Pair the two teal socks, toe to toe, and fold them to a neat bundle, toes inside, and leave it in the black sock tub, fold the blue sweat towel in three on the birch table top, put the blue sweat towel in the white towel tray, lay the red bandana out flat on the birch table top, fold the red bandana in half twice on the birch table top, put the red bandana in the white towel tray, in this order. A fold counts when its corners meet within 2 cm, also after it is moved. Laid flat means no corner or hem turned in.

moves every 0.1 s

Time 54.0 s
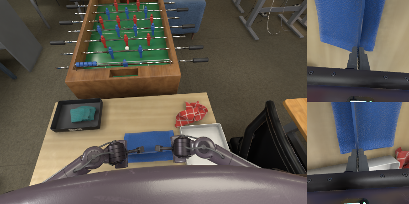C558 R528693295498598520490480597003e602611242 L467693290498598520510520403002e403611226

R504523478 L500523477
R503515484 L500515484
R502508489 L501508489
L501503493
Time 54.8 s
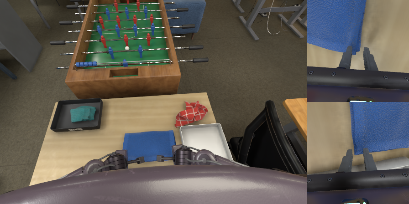C558 R530697288498598520490479597024e606607245 L467697282498598520510520403024e398608228

R501477489 L501478490
R501478491 L501478491
R500483495 L500483494
R500490498 L500490498
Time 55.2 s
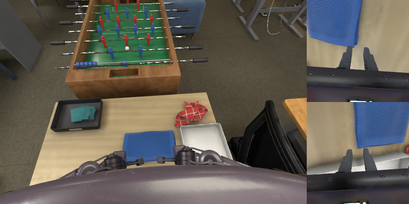C558 R530688286498598521490479597024e609605242 L467688280498598521510521403024e396605225

hold
hold
hold
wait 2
R500500500
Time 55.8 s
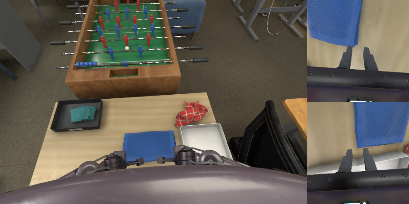C558 R530688286498598520490479597024e609605242 L468688279498598520510520403024e396605224

R500501501
hold
hold
hold
R498502503499500500503 L501502503499500500500
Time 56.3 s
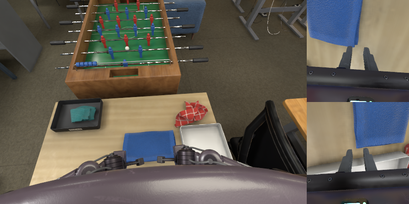C558 R530688286498598520490479597024e609605242 L468688279498598520510520403024e396605224

R497506507497500500505 L502505509497500500504
R496510513494501500500 L503509515494500500500
R496513517492501499506 L502513519492501500506
R496515519491501499500 L502515521491501499500
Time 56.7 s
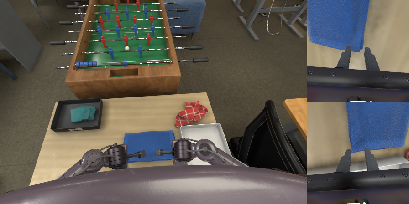C558 R528693292498599512491488599030e597614236 L468692286498599512509512401030e409614220

R495515518491501499500 L502515521491500499500
R495515514492500499500 L503516517492500499500
R496515510495500499500 L503515512495501500500
R498514505498500500500 L502513506498501500500
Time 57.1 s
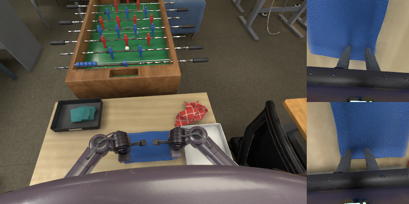C558 R526700298500600501491499600030e582621238 L470699293500600500508500400030e425621224

R500511501 L500511501
R501506499500500500500 L499507499
R501504499
hold
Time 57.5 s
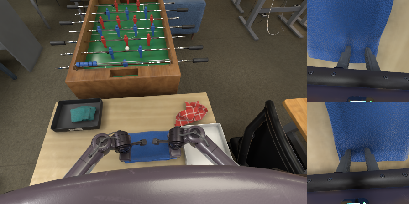C558 R526702299499600500491500600030e582621241 L470702295500600500508500400030e424622227

hold
hold
L499501499
R501503499
R501502499500500500492 L499501499500500500490
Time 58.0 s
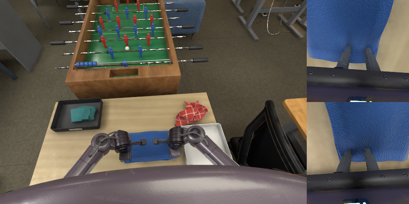C558 R526702299499600500491500600030e582621240 L470702295500600500508500400030e424622226

R501502500 L499501500500500500490
R500503502500500500490 L499501502500499501490
R500503502500500500493 L499501503
R500502503500500500490 L499501504500500500490
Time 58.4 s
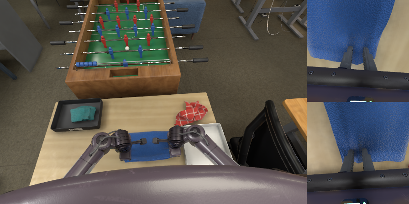C558 R526702300499600500491500600017e581621241 L469702296500600500509500400021e425622227

R500503504 L499501504500500500490
R501503504500500499494 L499501505500500500490
R501503505501501499494 L499501504500500500490
R501504503 L499502503500500500494
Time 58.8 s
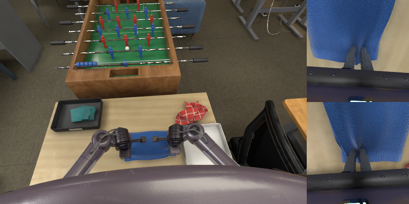C558 R525702302500600500491500600009e580622242 L469702297500600499508499400011e426622228

R502504501500500500500 L499502502501500501494
L500501500
R502502500 L499500500500500500500
R502499501 L499498500
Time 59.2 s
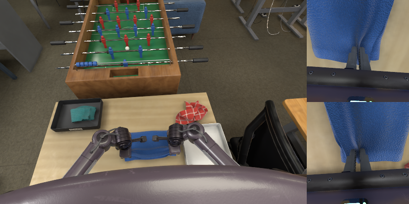C558 R526702302499600499491501600009e579622242 L469701298500600500508500400004e426622229

R502497500 L499494500500500500490
R501494500 L500493499
R501495499 L500495498
hold
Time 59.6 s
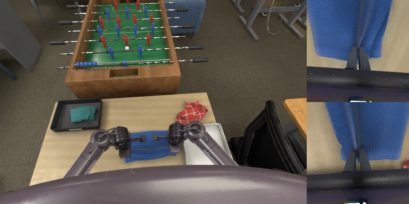C558 R526700302499600499491500600008e579622240 L469699297500600500508500400004e427622226

hold
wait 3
L500500500
hold
hold
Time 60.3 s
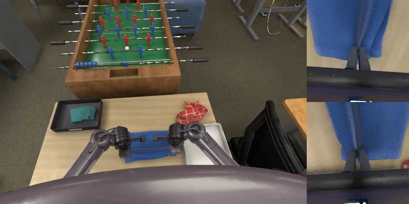C558 R526700302500600500491500600008e579622240 L469699298500600500508500400004e427622227

hold
R500502499 L500500498
R500505499 L500500496
R500506499 L500499495
R500506499500500500508 L500499496
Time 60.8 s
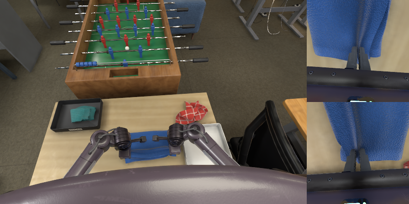C558 R526701302500600500491500600008e580622241 L469699297500600500508500400004e427622226

R501505497
R501504495500500500516
R501504494
R501502494500500500510
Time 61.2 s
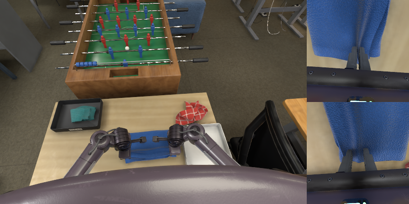C558 R526702302499600500492500600024e581622241 L469699296500600500508500400004e427622226

R501503492
R501503492
hold
R501502495
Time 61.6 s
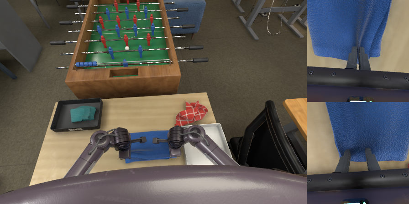C558 R526702300499600500492499600033e582621240 L469699296500600500508500400004e427622226

R501500496 L500500498
R501498497 L500500497
R500492497 L500500494
R500486497 L500499492
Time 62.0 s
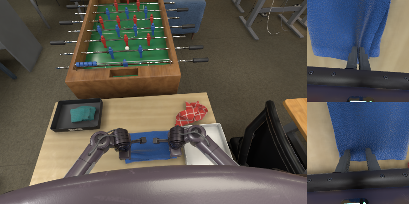C558 R526700299499600500492500600033e581621238 L469699295500600500508500400004e426622225

R500486498 L500499493
R500489499 L500500495
L500500497
R500498500
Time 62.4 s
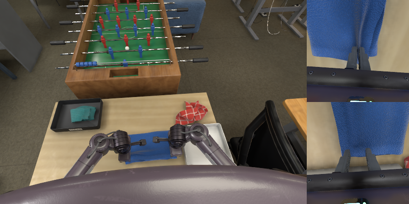C558 R526696299499600500492500600033e578622236 L469699293500600500508500400004e425622224

hold
hold
L500502499
L500505499
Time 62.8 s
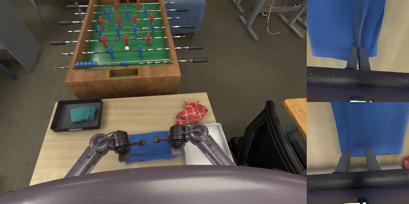C558 R526696299499600500492500600033e578622236 L469700293500600500508500400004e425622224

L500506499
L500506499500500500512
L500504497
L500502494500500500521
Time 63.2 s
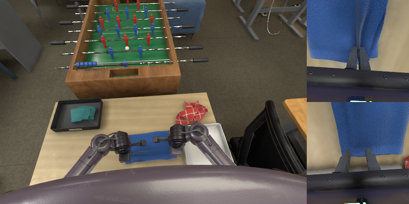C558 R526696299499600500492500600033e578622236 L469701293500600500508500400004e424621225

L500502492
L500502492500500500529
L500501493
L500501493
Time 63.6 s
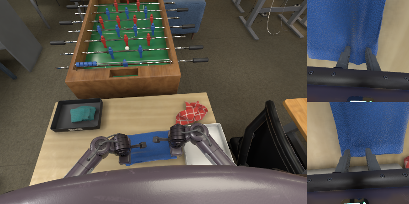C558 R526696299499600500492500600033e578622236 L469701291500600501509501400032e422621223

L500502494
hold
L500499497
L500496497
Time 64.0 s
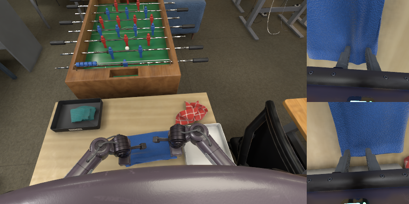C558 R526696299499600500492500600033e578622236 L469701290500600501509501400032e422620223

L501489496
L501483497
L500483498
L500488498
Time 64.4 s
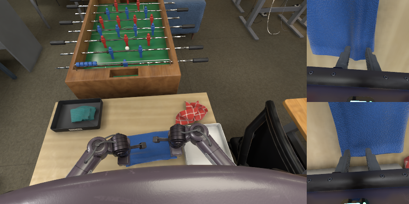C558 R526696299499600500492500600033e578622236 L470695289500600500509500400033e425621219

L500494499
L500498499
hold
hold
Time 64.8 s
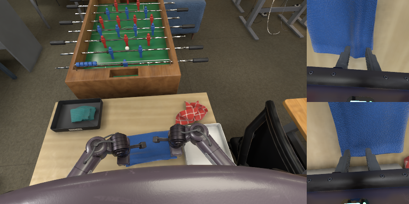C558 R526696299499600500492500600033e578622236 L470694289500600500509500400033e427621218

L497500503500500496504
L493500507501500490508
L489500512501500483500
L484500516502500477511e516505505
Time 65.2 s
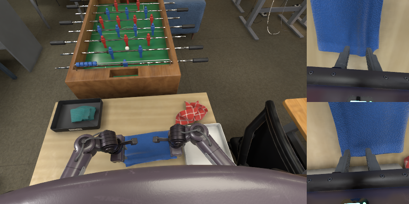C558 R526696299499600500492500600033e578622236 L466694293519598502509500400042e431622216

L483501518502500475500e500503516
L483500518502500475500e481500524
L486498514502500480500e475497521
L490498509501500487500e478496514
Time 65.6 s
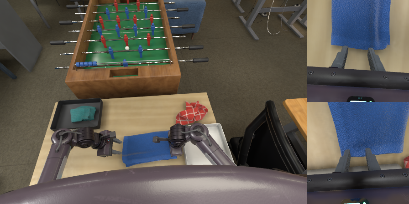C558 R526696299500600500492500600033e578622235 L459694300550587504509500400044e427622223

L496498503501500494500e488497508
L500499500e496499503
L502500499500500500500
L501500499
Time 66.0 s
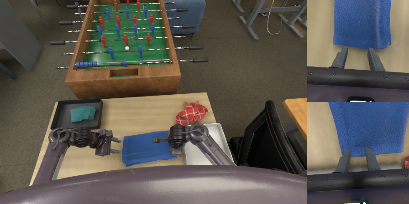C558 R526696299499600500492500600033e578622236 L459694301553585505508500400044e423621225

hold
hold
R500499500500494500503 L501499499497495501500e496499500
R499498501500488501506 L503499499494490503503e492497500
R498497503500480502500 L504498498490483505500e488496500
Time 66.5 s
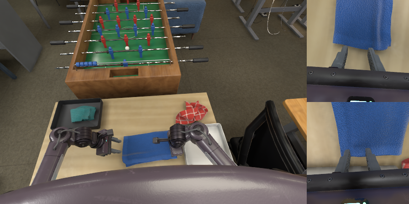C558 R526695299499600500483500599033e578622237 L459694301551586504516496401044e421621225

R497497504500473503509 L505497498487476506504e487495501
R497496504501470503500 L506497498486473506500e497499500
R497496504501469503503 L507496498486472506500
R497496504501469503500 L508496497486471506500
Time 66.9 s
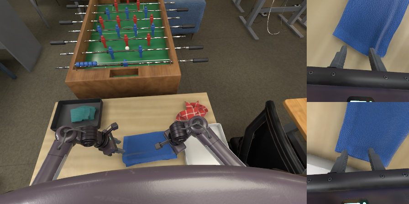C558 R524694301495600499442498582045e581622244 L462693300541591504553480418048e420620224

R497496504502468504503 L507497498487470507503
R496496504502468504500 L507497498489470507500
R496496505502469504503 L507496498490470507500
R496496505503469503500 L506497497490470507500e526505497
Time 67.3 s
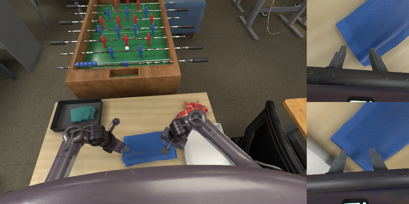C558 R522692304490599498411492545051e585619253 L464691300530595504585475455051e428622223

R496496504503469503500 L506497497491470507500
R497495504503470504500e506495513 L506497498492470506500
R497496503503471504500e505496511 L506497499493471506503
R497497502503477503500 L505498498495478505500
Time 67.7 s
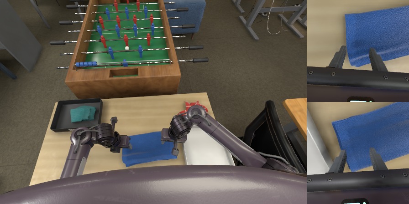C558 R521691306486599497401486500051e588617258 L467690299519598502598481500051e440624220

R498498502502485502503 L503498498498486504500
R499498501501493501500 L501499499499493502500
L499500499500498500503
L499500499500500500500
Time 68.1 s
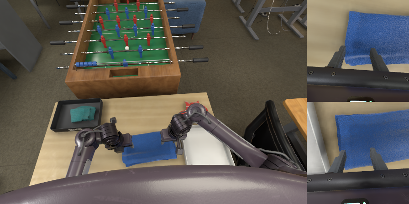C558 R520690306484599497402484485054e589616260 L468690299516599502598484514054e441624219

hold
hold
hold
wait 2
L498504499
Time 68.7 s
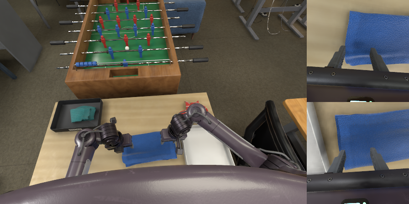C558 R520690306484599497402484486054e589616260 L468690299515599502598485514054e441624219

L497510499
L495515498
L494519498
L496519499
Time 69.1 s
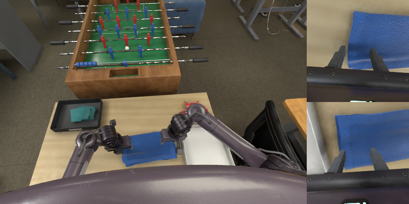C558 R520690306484599497402484486054e589616260 L466696298515599502598485514054e434623220

L498517499
L500514499
L501511499
L500507499
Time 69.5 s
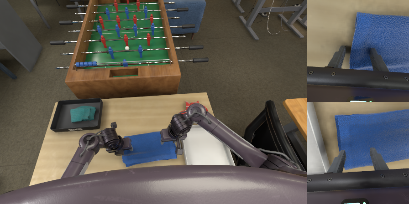C558 R520690306484599497402484486054e589616260 L465703298515599502598485514054e430622221

R500500499 L501503499500500500489
L503503499
L505503500500500500479
L507503500
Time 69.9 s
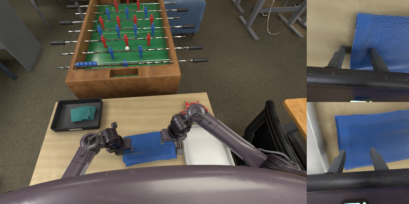C558 R520690307484599497402484486054e589616261 L466703299515599502598485514048e430622222

L507503499500500499474
L504503499
L503503498499500501490
L504503498
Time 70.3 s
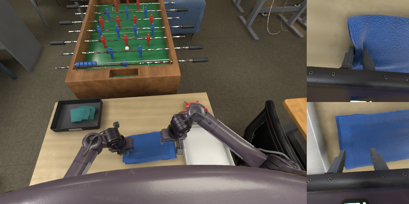C558 R520690307484599497402484486054e589616261 L469703300516599502598484514016e430623222

L504504498500500500492
L505504498500500500492
L504504498500500500493
L503504498499500500493
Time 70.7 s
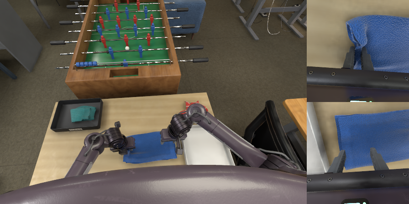C558 R520690307484599497402484486054e589616261 L470703300516599503598484514013e431623223

L502504497499500500493
R502500500
R503501500 L500503497
R507502500 L498500497
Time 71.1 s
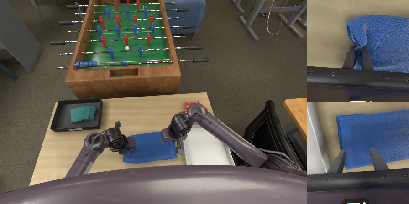C558 R521690307484599497402484486054e590616260 L470703300516599502598484514013e431623223

R511504500 L496498496
R511503501 L496497497
R508502500 L497497498
R504501499 L498498498
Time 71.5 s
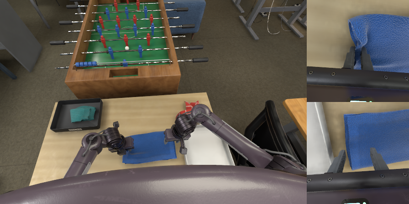C558 R525692307484599497402484486054e592614259 L468701299516599502598484514012e431623221

hold
hold
hold
R502505500
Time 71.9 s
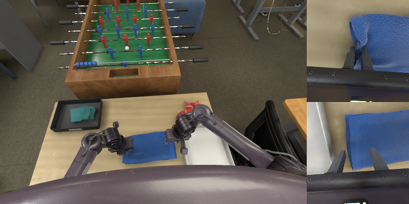C558 R526692307484599497402484486054e593614259 L468701299516599502598484514012e431623221

R504510500
R504516499
R503520499
R502519499
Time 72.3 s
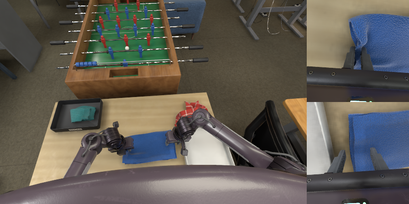C558 R527700307484599497402484486054e593614259 L468701299516599502598484514012e431623221

R500516500
R500510499
R499505499501500500489
R497504499
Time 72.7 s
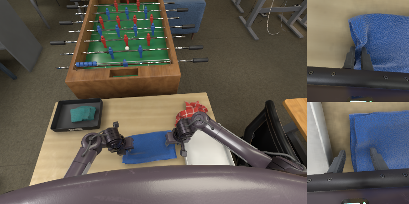C558 R527703308485599498402485486054e592614259 L468701299516599502598484514012e431623222

R495504498499500500479
R493504498
R491504498500500501469
R490504497
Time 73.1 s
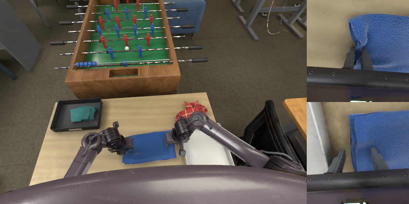C558 R526703308487599498402487486055e591615260 L468701299515599502598484514012e431623222

R488503497500500503460
R488503497499500503460
R492503497500499501490
R498504498500500499490
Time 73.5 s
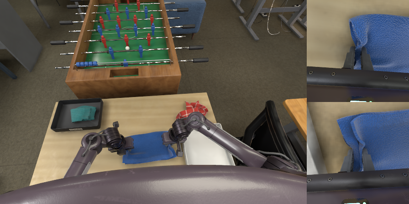C558 R523703307484599498402484486018e591616260 L469701299516599502598484514012e432623222

R501505498500500499491
R501505498500500499491
R502505498500500499493
R502503498500500499493 L500498500
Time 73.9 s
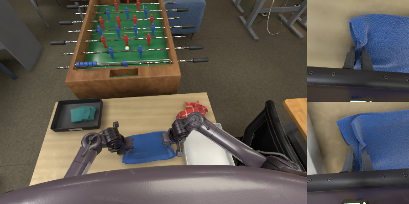C558 R522703307483598498403483486013e590616260 L468701299516599502598484514012e431623222

R502500498500500498493 L500495500
R502492499e497502498 L501489499
R500482499 L503483499
R499476498 L503479499
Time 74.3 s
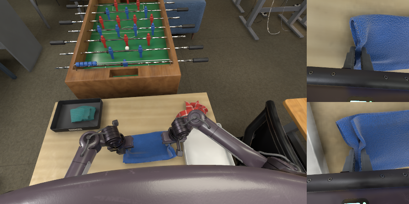C558 R521697306484599498402484486012e589616258 L469696299516599502598484514012e434623220

R498474498 L503479499
R498479499 L502483500
R498486500 L501489500
hold
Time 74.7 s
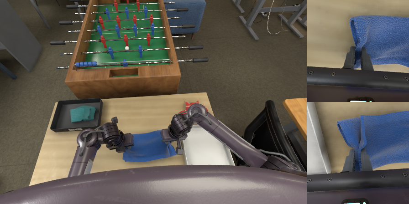C558 R521690306484599497402484486012e589616260 L469689299516599502598484514012e442624219

R500498499 L500499499
hold
hold
hold
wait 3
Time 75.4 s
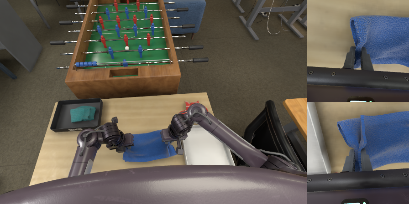C558 R521690306484599497402484486012e589616260 L470689299516599502598484514012e443624219

R500492499500502500500 L500492501501501500500
R500485497501504499500e502498504 L500484504501504501500
R499481493501511498500e508494505 L500481513502512502500e531501512
R498481488502519498500e507496500 L500481523504519503500e528500519
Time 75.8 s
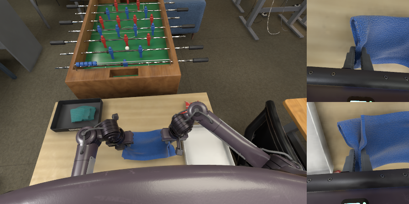C558 R521684305485599500401485494012e591615261 L470684302515599503599485505012e451624221

R496484485502526499500 L501484531505525504500e515502526
R493488483503530499500 L502487534506529505500e503502531
R490489483504531499500 L505488535506530505500e496501535
R487489484504531500500 L507489535505530505500e494499537
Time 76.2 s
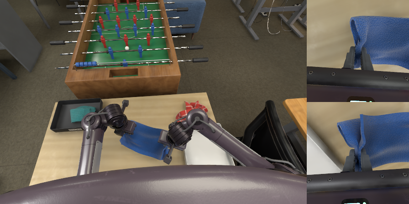C558 R518678298489599510407486535011e590616253 L471678317509599505593493464012e454624234

R484489486504531501500 L510489533505530505500e494498535
R483490488504530502500e489507474 L513489530505529505500e494496533
R486492490504525502500e497502483 L511491523503524504500e495496528
R490494492503518502500e503499496 L508493516502517503500e497496520
